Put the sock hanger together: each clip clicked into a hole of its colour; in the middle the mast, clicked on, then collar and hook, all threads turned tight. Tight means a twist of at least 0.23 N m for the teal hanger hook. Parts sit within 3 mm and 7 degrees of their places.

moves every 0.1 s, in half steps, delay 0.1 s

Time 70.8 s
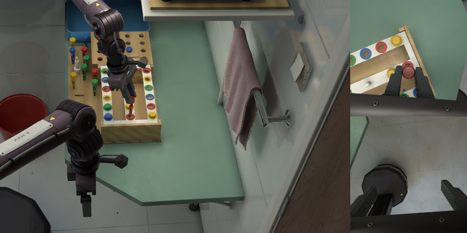C549 R477814452500600500510500401110e422733403 L500848566531594488464500407021e430763628

L496566502e508526489
L498554501
L498540501
L496530502
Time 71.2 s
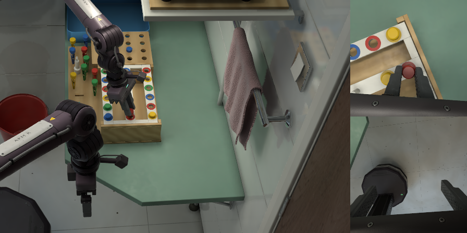C549 R477814452500600500510500401110e422734403 L500863566532594488465500407021e432769626

L496522502
L496516502
hold
hold
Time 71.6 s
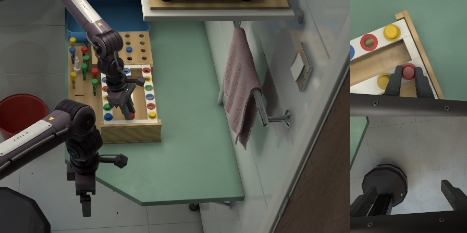C549 R476814452501600500510500401110e422734403 L501866566533594488465500407021e432771625

L495502503
L495490503
L495488503
hold
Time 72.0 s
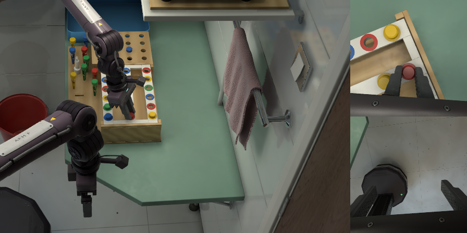C549 R477814452500600500510500401110e422734403 L501866566532594488464500407021e432771625

hold
hold
hold
L496502502502500499516
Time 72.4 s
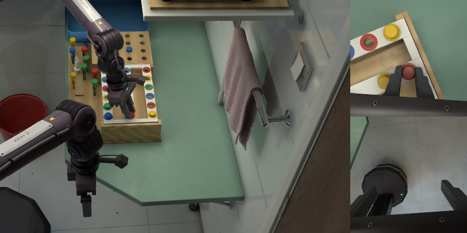C549 R477814452500600500510500401110e422734403 L501865566532594487464500407021e431771626

L496506502
L496506502
hold
hold
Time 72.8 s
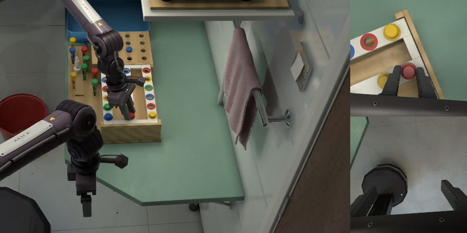C549 R477814452500600500510500401110e422734403 L500867566532594488465500407034e431771625

L498496501500500500500
hold
hold
hold
L495476503
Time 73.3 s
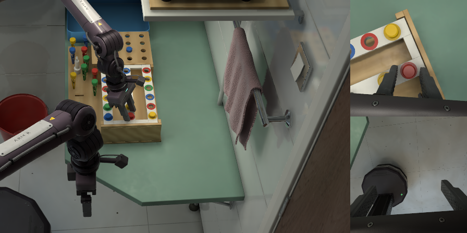C549 R477814452500600500510500401110e422734403 L500866566532594488465500407037e431771625

L488456508
L467462529500498500500e474476530
L444480551500496500500e453482546
L431490561e438492551
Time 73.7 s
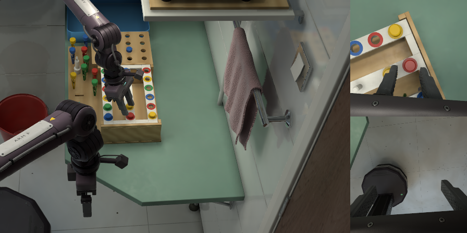C549 R477814452500600500510500401110e422734403 L497860569532594488465500406037e428768629

L431496564498496501500e433492549
L430500562e428494545
L430500562500496500500
L430500562
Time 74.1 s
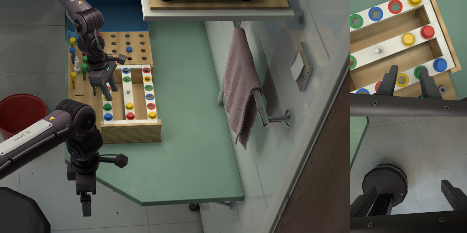C549 R477814452500600500510500401110e422734403 L482859582533594489468500405037e412766641

L429500560501496502500
L429500560
L431500561500498500500
L431500561500496500500
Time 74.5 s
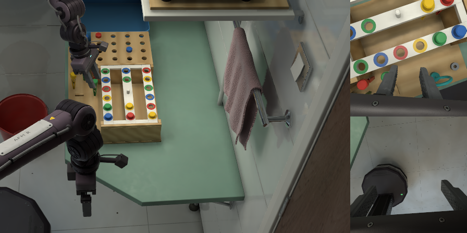C549 R477814452500600500510500401110e422734403 L467859596532594490470500405037e392765649

L431500561500496500500
L432510558500496500500
L439520553500496500500
L461530534
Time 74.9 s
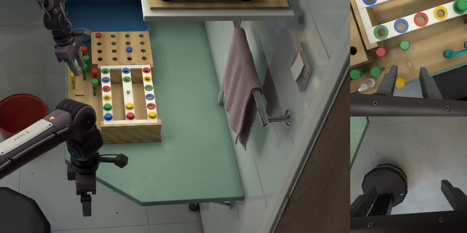C549 R477814452500600500510500401110e422734403 L452860609533594491473500404037e369764650

L484534512500498500500
L495524503
hold
hold
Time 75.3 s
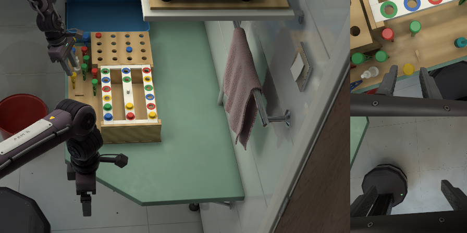C549 R477814452500600500510500401110e422734403 L446866614533594491474500403037e365763650

hold
hold
L500498500
L501498497
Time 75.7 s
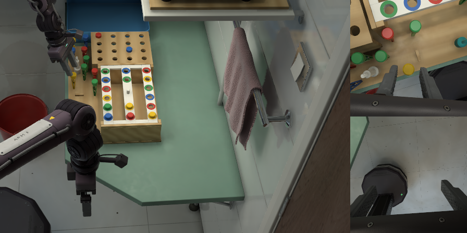C549 R476814452501600500510500401110e422734403 L446866614533594491475500403037e365763650

hold
hold
hold
L497518499500500500463
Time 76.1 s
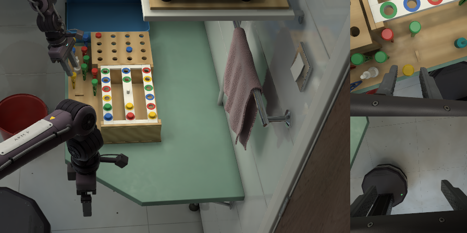C549 R477814452500600500510500401110e422734403 L447866614533594491475500403037e365763650

L497536499
L498526501
hold
L499498498
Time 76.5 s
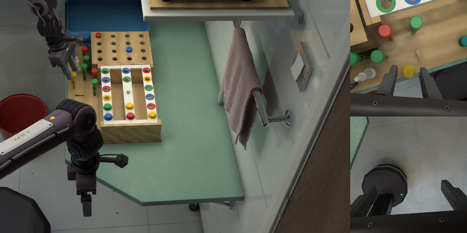C549 R477814452500600500510500401110e422734403 L446871614533594491474500403032e368764650

hold
hold
hold
L498478501
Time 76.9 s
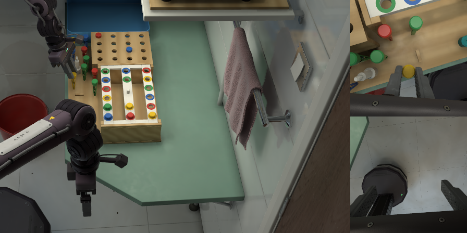C549 R477814452500600500510500401110e422734403 L446871614533594491475500403021e368764650

L498454501
L497432499
L499416498e464498495
L498408496e469504495
